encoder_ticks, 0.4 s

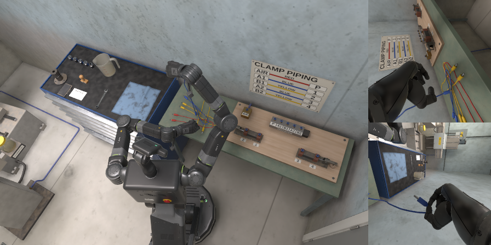R joints 132 30 -58 69 100 -87 -54, 507 -133 536, 77 0 -64, 0 100 0, 0, tips 18 38 107, 19 52 109, 7 45 62, -10 43 56, -22 42 51. L joints 88 7 -82 120 32 -73 3, 404 -158 118, 78 -6 -62, 8 100 1, 11, tips 17 -28 107, 18 -66 107, 6 -44 75, -10 -40 66, -21 -39 60. Torso joints 233. Base. Camera -347 -411 1594, 45 18 -87, 7 -98 -16
3549,2392,1385,2830,3186,1063,1430,0,18,38,107,19,52,109,7,45,62,-10,43,56,-22,42,51,3051,2124,1114,3413,2416,1216,2079,11,17,-28,107,18,-66,107,6,-44,75,-10,-40,66,-21,-39,60,233,0,0,2048

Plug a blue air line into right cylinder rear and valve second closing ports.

3549,2390,1385,2828,3185,1063,1430,0,19,50,100,21,41,102,7,45,63,-10,43,57,-22,42,51,3050,2126,1114,3414,2416,1216,2079,12,17,-28,106,18,-66,107,6,-43,74,-10,-40,66,-21,-39,60,233,0,0,2048
